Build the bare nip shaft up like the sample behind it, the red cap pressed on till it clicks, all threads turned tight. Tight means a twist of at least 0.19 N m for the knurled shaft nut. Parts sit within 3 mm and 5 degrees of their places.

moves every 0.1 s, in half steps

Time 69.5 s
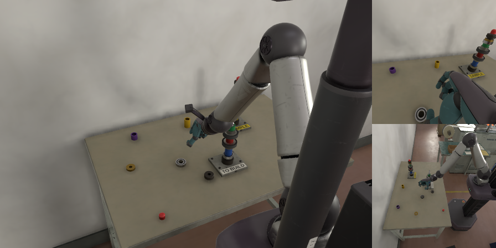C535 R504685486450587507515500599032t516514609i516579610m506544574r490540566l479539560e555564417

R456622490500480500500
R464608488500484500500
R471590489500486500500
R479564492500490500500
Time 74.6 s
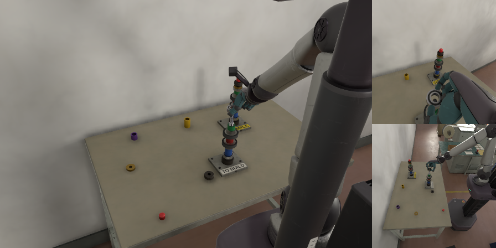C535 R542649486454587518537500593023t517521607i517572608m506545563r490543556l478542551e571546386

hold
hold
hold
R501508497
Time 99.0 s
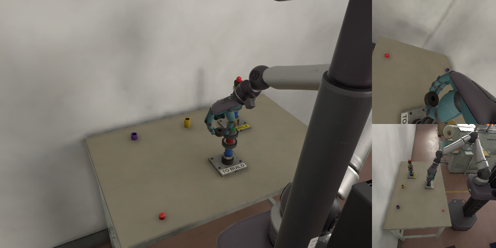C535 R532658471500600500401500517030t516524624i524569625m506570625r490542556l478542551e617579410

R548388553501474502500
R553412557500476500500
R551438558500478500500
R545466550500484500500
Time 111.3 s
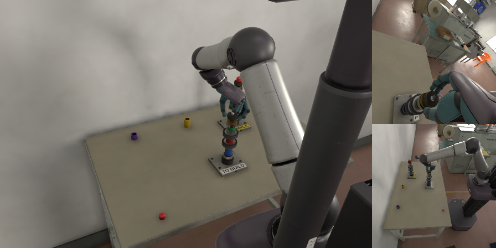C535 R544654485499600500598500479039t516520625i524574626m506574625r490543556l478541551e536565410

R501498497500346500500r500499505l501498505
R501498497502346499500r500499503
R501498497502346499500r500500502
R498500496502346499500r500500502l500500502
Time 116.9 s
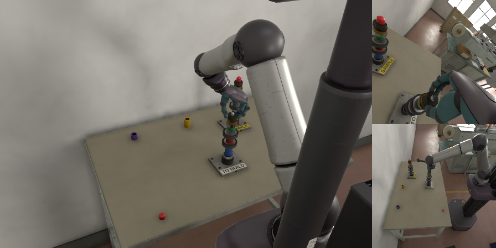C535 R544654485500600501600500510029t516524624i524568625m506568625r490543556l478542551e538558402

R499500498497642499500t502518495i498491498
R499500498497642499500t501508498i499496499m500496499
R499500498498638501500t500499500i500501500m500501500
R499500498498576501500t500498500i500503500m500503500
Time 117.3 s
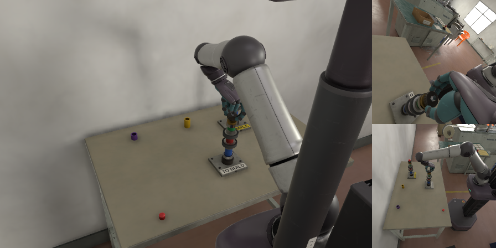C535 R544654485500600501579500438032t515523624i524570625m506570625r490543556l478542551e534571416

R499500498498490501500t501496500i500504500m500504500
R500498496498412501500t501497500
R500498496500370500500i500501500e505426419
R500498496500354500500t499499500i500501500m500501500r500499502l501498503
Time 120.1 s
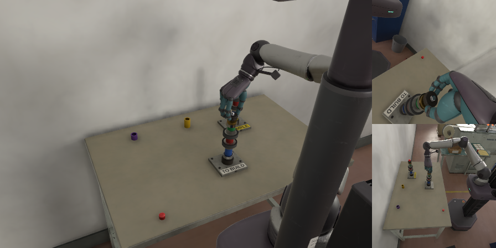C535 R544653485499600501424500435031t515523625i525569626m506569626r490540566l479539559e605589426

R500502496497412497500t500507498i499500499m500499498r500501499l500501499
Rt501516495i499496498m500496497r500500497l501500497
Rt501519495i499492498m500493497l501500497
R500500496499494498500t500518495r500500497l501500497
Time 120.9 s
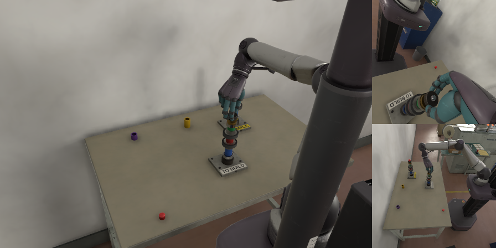C535 R544654485499600500444500417029t515525624i524569624m506570624r490540560l479539554e597594433

R500500496499580498500t502519495m500491498r500501497l500501498e561472456
R500500496499616498500
R498500496500634500500t503517496i499494499m500492498r500501498
R498500496500640500500t503519495i499493499m500491497r500501499l500501499
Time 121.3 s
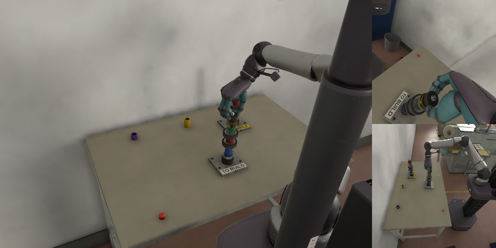C535 R544654485501600500407501462029t514525624i524569625m506570625r490541557l479540552e607588424

R498500496500642500500
R498500496501642502500t503519495r499501499l500501499
R498502496501644502500r499501499l500501499
R498502496501644502500
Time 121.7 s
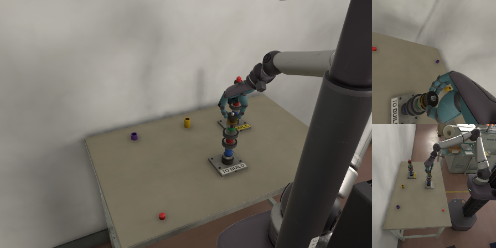C535 R544654485501600500404501528029t514525624i524569625m506569625r490542556l478541551e610571408

R498504496500642500500
R500502496500626500500
R500502496502608499500e342416443
R501502497502594499500t505519495r500501500e349442455
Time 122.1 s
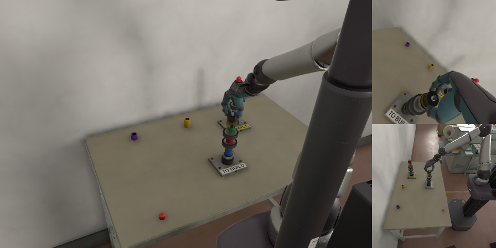C535 R544654485500600499446501584029t513525624i524569625m506570624r490542556l478542551e589553396

R501502497502586499500e357460462
R501500497502582499500e367472469
R500500496502578499500
R501500497502576499500
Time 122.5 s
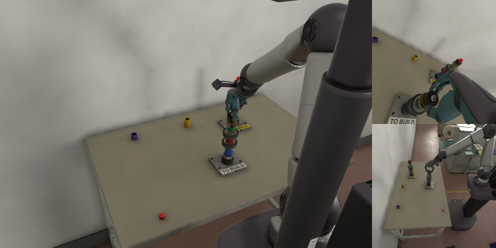C535 R544654485500600499488501599029t514525624i524569625m506570624r490543556l478542551e568547391

R499500498502584499500
R499500498502596499500e395510496
R499500498501608497500
R499500498501622497500
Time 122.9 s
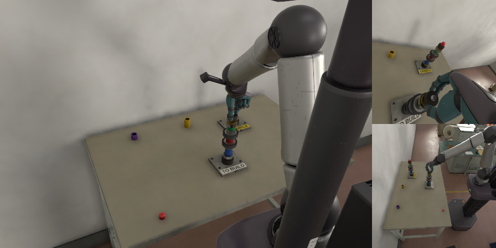C535 R544654485499600499544501590029t515525624i524569625m506570624r490543556l478542551e552548389

R500500500501632497500
R500500500501638497500
R501500497501640497500
R501500497499642498500
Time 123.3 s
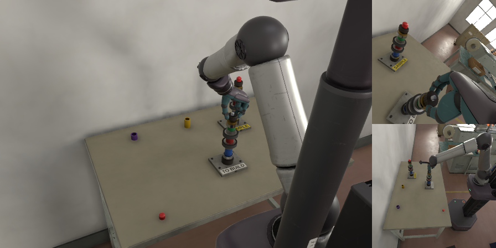C535 R544654485499600500589501545029t515525624i524569625m506570624r490543556l478542551e538555397

R501500497499642498500
R501500497497642499500
R501500497497642499500t502512497i499495499m500494499
R501500497498642501500t500503500i500499500m500499500
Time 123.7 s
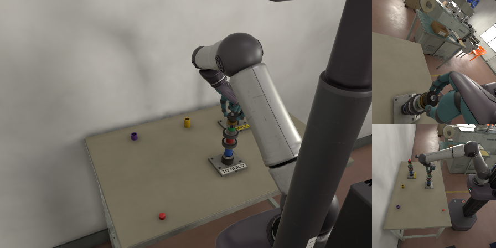C535 R543654485500600500595500470029t515525624i524569625m506570625r490543556l478542551e530567410

R501500497497616499500t500499500i500502500m500502500
R501500497498534501500t500497500i500504500m500504500e506524528
R501500497500450500500
R500498496500388500500m500501500
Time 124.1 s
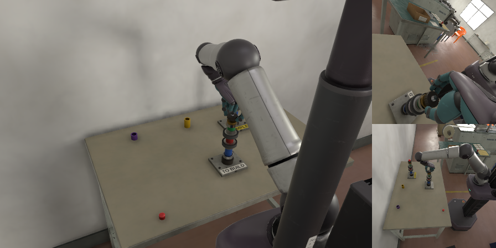C535 R544654485499600500584501446037t515521624i524573625m506573625r490543556l478542551e531573417

R500496496502360499500t500498500r500500501l500500501
R499498498499350498500
R500498500501346497500m500501500r500499502l500499502e545414407
R499498498501346497500r500500503l500499502
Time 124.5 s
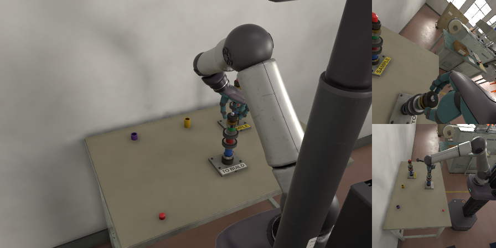C535 R544654485500600500599501513038t515520624i524573625m506573625r490542557l478541552e533561402

R498498496502346499500i500501500r500498505l501498505
R498498496500346500500r500499504l501499504
R498498496500352500500r500500503l500500503
R500498496503370501500r500500502l500500502
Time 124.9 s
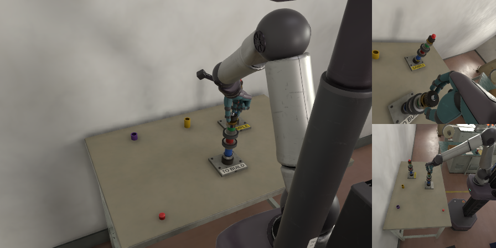C535 R543655485500600498557501582039t515520624i524574625m506574625r490541562l478540556e546550391

R501496497503390501500r500500502
R502496499503406501500r500500502l501500502
R503496501503414501500r500500502
R504496500503418501500l501500501e610502515
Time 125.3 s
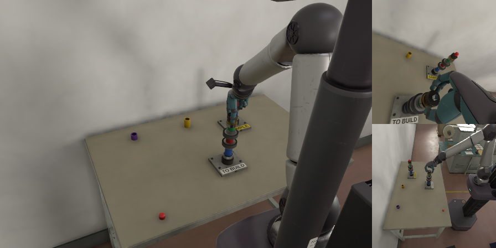C535 R543655484500600498498502600039t515520624i524574625m506574625r490541565l479540559e560547390

R504494500503420501500r500499501l500499501
R504494498503422501500e625520524
R503496501501416502500e638534531
R500496500501406502500
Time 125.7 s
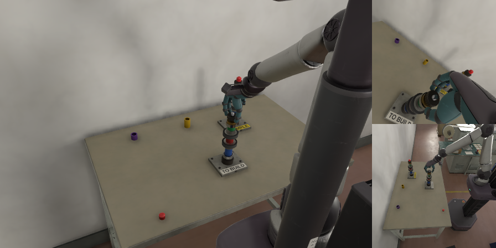C535 R544655484502600499456502590039t515520624i524574625m506574625r490540566l478539560e579550394

R500496500502396504500
R501492502502380504500
R503492501500366504500
R504494500500356504500
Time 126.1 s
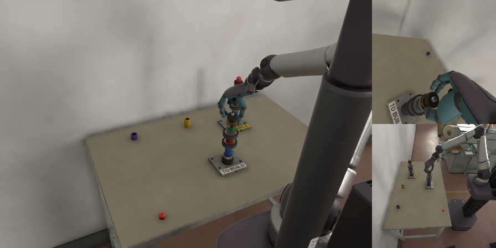C535 R543654485502600500415502553039t515520624i524574625m506574625r490540566l478539560e603563403

R504498500500350504500
R504500498499348503500
R503502497498346501500t500504500i499496500m500496500
R503502497497346499500t500502500i499497500m500497500
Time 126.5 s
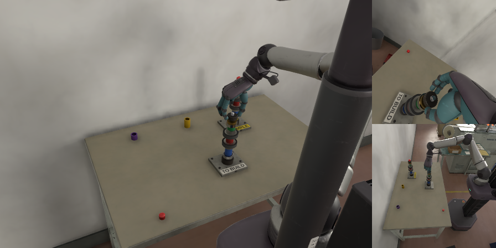C535 R544654485500600501407500464036t515521624i524572625m506572625r490540566l478539560e609583419

R501502497497352499500t500507499i499497500r500500499l501500499
R500502496497390499500t500504500i500496500m500496500r500500501l501500500
R500502496497434499500t500499500i500501500
Rm500499500
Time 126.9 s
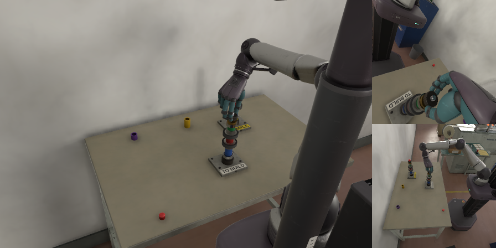C535 R544654485499600501440500420032t516523624i523571625m506569625r490540566l479539560e598592432

Rt500507498i500497499m500499499r500500499l500500499
Rt501514497i500493499m500495498r500500497l500500497
R499500498t500509499i500496500m500496499l501500497
R498500496499520498500t500509499i500497500m500495499r500500497
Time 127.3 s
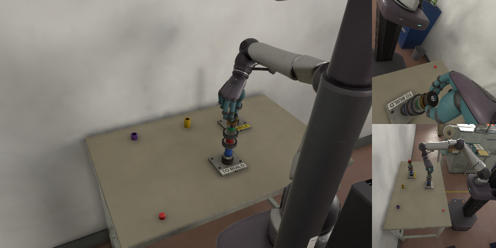C535 R544654485499600500443500418031t515524624i524569625m506570625r490540564l479539557e597593432

R498500496499564498500t501510498i499496499m500494498r500500497l501501497
R500500496500606500500t501513497i499495499r500500497
R501500497500634500500t501515497i499494499m500493498r500500497l500500498
R501500497500644500500t502517496r500500497l500500498
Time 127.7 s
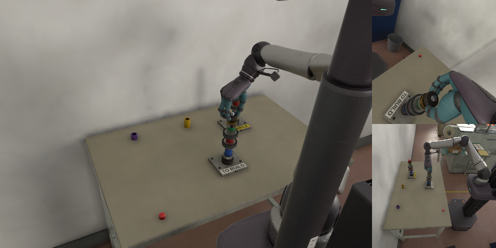C535 R544654485501600500409501459030t514524624i524569625m506569625r490540560l479539554e605587425

R501500497500648500500t503519495i499493498m500491497l500500498e544404390
R498500496501650502500i499492498r500501497l500501498
R498500496501652502500
R498502496501646502500l500501499
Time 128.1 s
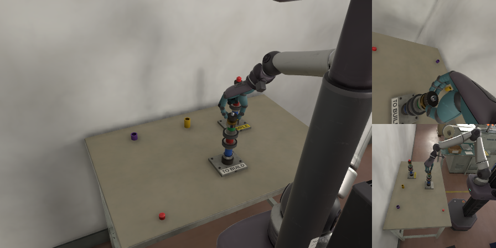C535 R544654485501600499408501538029t515525624i524568625m506569625r490541557l479540552e609570408

R500502496502634499500
R500502496502622499500r499501499l500501499
R500500496502608499500
R501500497503594501500e352440456
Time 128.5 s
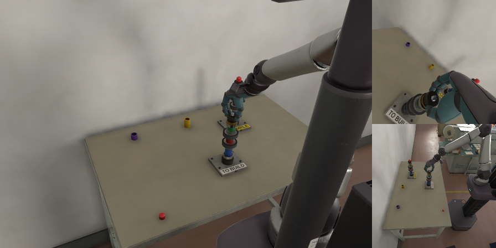C535 R544654485501600499445501584029t514525624i524568625m506569624r490541556l478541551e588553396

R501500497503584501500t504518495r500502499e362460464
R501500497502578499500e372474471
R500500496502576499500
R498500496501578497500e387494479
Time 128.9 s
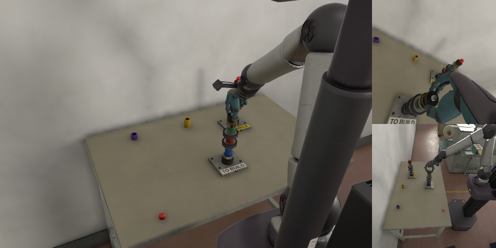C535 R544654485500600499487501599029t515525624i524569625m506569624r490543556l478542551e567547391

R498500496501580497500
R499500498501588497500
R501500497501606497500
R500500500501626497500
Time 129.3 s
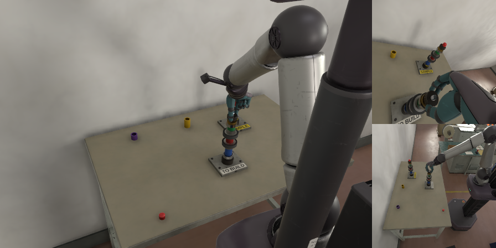C535 R544654485499600499534501594029t516525624i524569625m506570625r490543556l478542551e552548389

R500500500501640497500
R499500498501648497500
R499500498499650498500e420566576
R499500498498650496500
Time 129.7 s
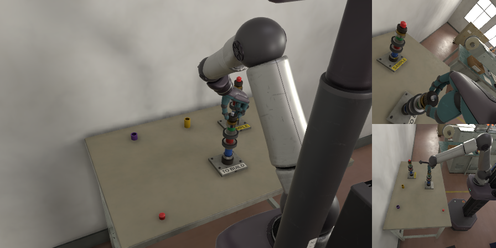C535 R544654485499600501590501543029t516525624i524569625m506569624r490543556l478542551e537556397

R499500498497650499500
R501500497497650499500t502513497i499494498m500494498
R501500497497650499500t501504500i500498500m500498500
R498500496497628499500t500499500i500501500m500501500
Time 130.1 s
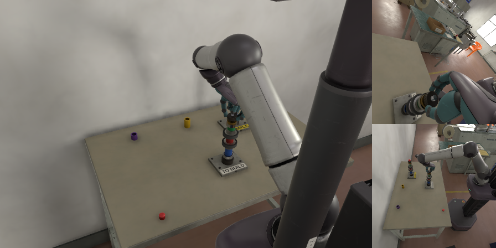C535 R544654485500600501589501454031t515523624i524569625m506570625r490543556l478542551e530569411

R498500496497548499500t500497500i500504500m500504500
R498500496498460501500i500504500
R500498496498394501500e503440435
R500496496498364501500t500499500r500498502l500499502
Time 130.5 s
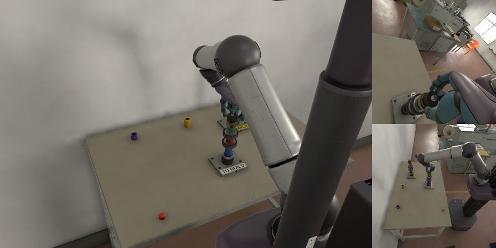C535 R544655485500600500595501468037t515521624i524573625m506573625r490543556l478542551e530570412

R501498497499352498500t500499500i499501500m500501500r500499504l500499503
R499498498499348498500t500499500r500499503
R499498498500348500500t500499500r500497504l501499505
R498498496500348500500r500499505
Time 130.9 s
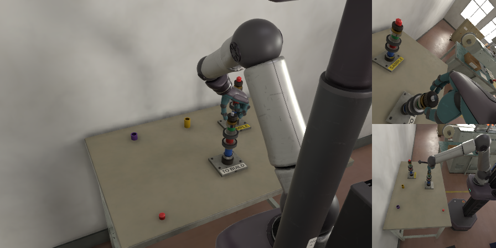C535 R544655485499600499588501547039t515520624i524574625m506574625r490540561l478540556e536557398

R500498496502348499500l501499504
R500498496502352499500r500501503l500500502
R500498496502370499500i500501500r500500502l500500502
R501496497503392501500r500500502
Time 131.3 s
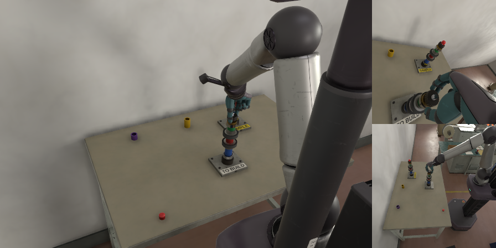C535 R543655484500600498530502595039t515520624i523574625m506574625r490540565l478539559e550549390

R502496499503408501500
R503496501503416501500
R503496501503420501500e616504517
R503496501503424501500m500500501
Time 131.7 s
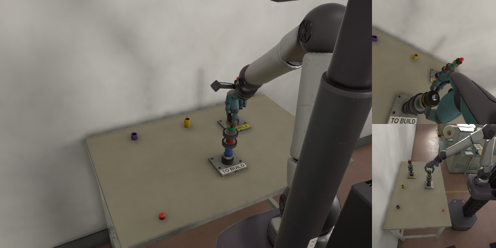C535 R543655484501600499484501599039t515520624i524575625m506574625r490541566l479539559e566548391

R503496501503424501500e624522525
R503496501501418502500
R502496499501406502500e653556540
R502494499500394504500
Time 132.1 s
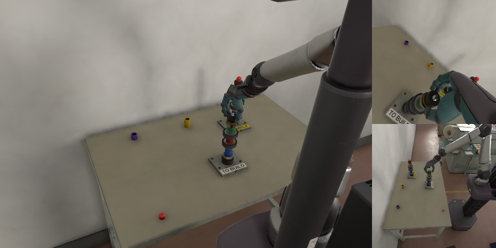C535 R543655484502600499442502582039t515520624i524575625m506574626r490541566l479539559e586552396

R503492501502380504500
R503492501502366504500
R503494501502356504500
R504498500499352503500t500503500i500497500m500496499
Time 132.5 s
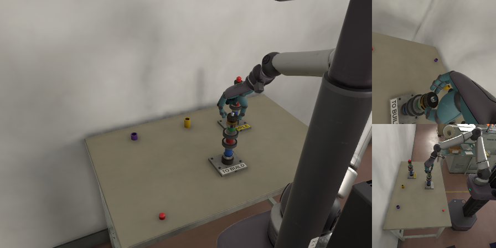C535 R543654485501600501405501533039t515520624i524575625m506574626r490541566l479539559e608569407

R504500498499350503500t500508500i500492500m500492499
R503502497498352501500t500505499i500499500m500497499
R500502496498386501500t500510498i500498499m500497499r500500497l500500498
R500504496497430499500t500517495i499495498m500493497l501500497
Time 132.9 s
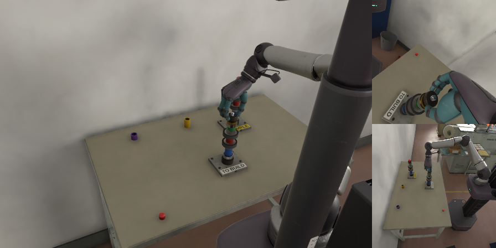C535 R544654485499600501410500457032t516524624i524571625m506570625r490541565l478539559e608586423

R500502496t500517496i499493499r500500497
Rt500518496i499492499m500490498r500500497l501501498
Rr500500497l501500498
Rm500490497r500500497l500500498
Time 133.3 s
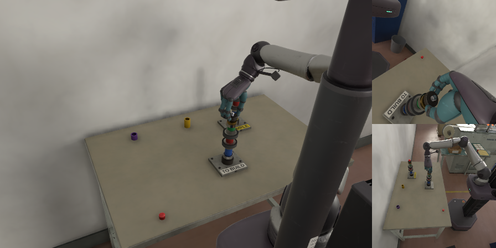C535 R544654485499600500416500445030t516525624i523569625m506569625r490540561l479540556e605589426

R498502496499516498500t501526491i499489497m499487495r500500497l500500498
R498502496499558498500t503536485i499484495m499482492l500500498
R498502496499602498500t503537485r500501498l500501498
R498502496500632500500t503538484i498483495m499481492r500501498l500501498
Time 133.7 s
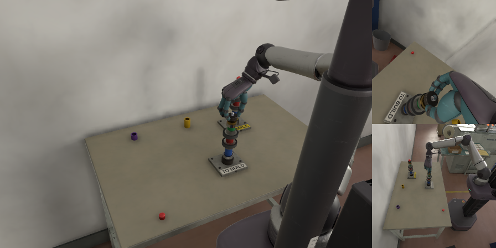C535 R544654485501600500403501475028t515525624i524568625m506569624r490541558l479541553e608584421

R498502496500644500500
R498502496500648500500r499501499l500501499
R499502498500646500500
R499504498502638499500
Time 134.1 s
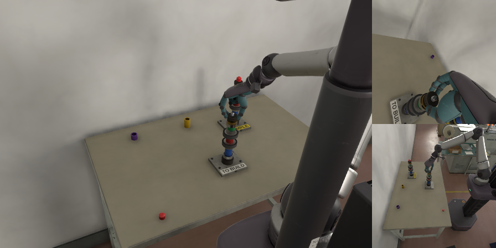C535 R544654485501600499410501543028t514525624i524567625m505569624r490542557l478542551e606566405

R501504497502628499500t506538484m500481493r500502499
R501504497503612501500e345414441
R501502497503596501500e353440453
R501502497503584501500e362460464
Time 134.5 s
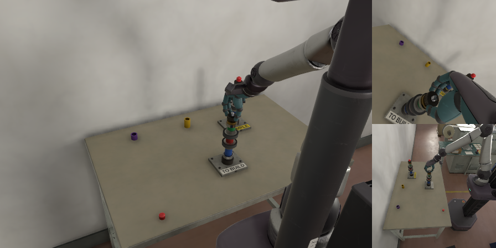C535 R543654485500600499460501592028t514526624i524568625m505569625r490543556l478542551e583551395

R501502497502578499500e368472471
R501502497499576498500e375482476
R501502497499578498500e384492483
R501502497499580498500
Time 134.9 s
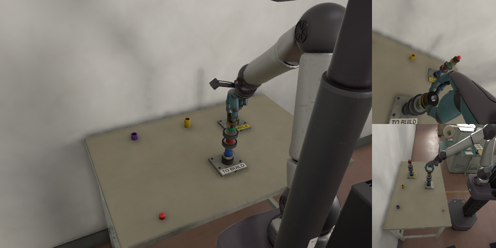C535 R543654485499600499501501600028t514526624i524568625m505569625r490543556l478542551e564547390

R501502497501582497500
R501502497501582497500
R501502497500582496500
R501502497500582496500
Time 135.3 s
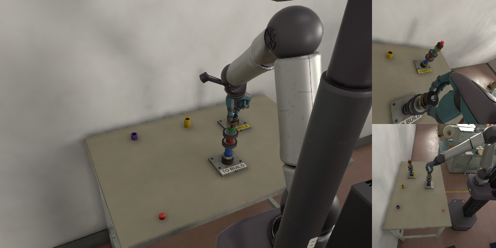C535 R543654485499600500539501592028t515526624i524568625m505569625r490543556l478542551e550548389

R501502497498582496500e444526526
R501502497499582498500
R501502497499584498500
R501502497499584498500
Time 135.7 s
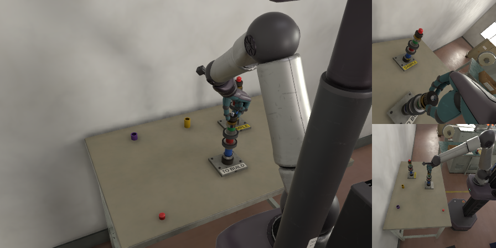C535 R543654485499600501579500561028t515526624i524568625m505569625r490543556l478542551e542552393

R501502497497584497500
R501502497497582499500
R501502497497582499500
R501502497497582499500
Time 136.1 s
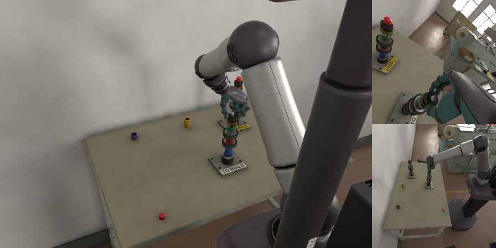C535 R543654485499600501598501520028t515526624i524568625m505569625r490543556l478542551e535558400

R500502496497576499500
R500502496497554499500
R500502496497530499500
hold
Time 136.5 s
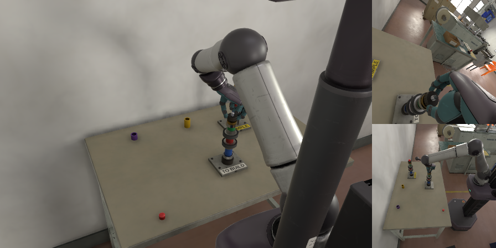C535 R543654485500600501600500492027t513526624i525568625m505569625r490543556l478542551e531564406

Rt508537485i496482495m500480492
hold
hold
R500502496497516499500
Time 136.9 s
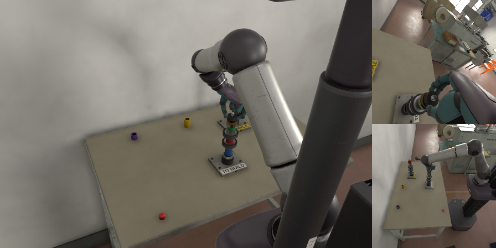C535 R543654485500600501600500490027t513526624i524568625m505569625r490543556l478542551e531564406

R500502496497538499500
R500502496497558499500
R500502496498570501500t509537484i497482494
R500502496498576501500
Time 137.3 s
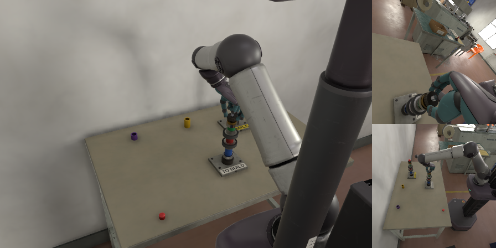C535 R544654485500600501594500467027t511526624i525567625m505569625r490543556l478542551e530569411

R499502494498576501500
R499502494496562502500t513537484i496483494
R499502494496540502500
hold
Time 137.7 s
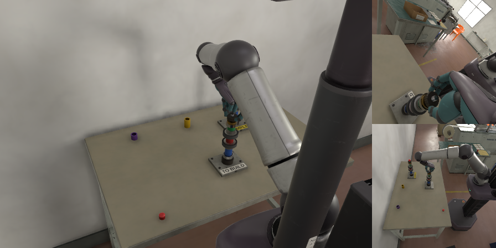C535 R544654486500600501577501436026t508526623i525566625m506569625r490543556l478542551e531574417

Rt517538484
hold
Rt519538483i495483494
R497500493497508499500
R497500493497524499500t520538483
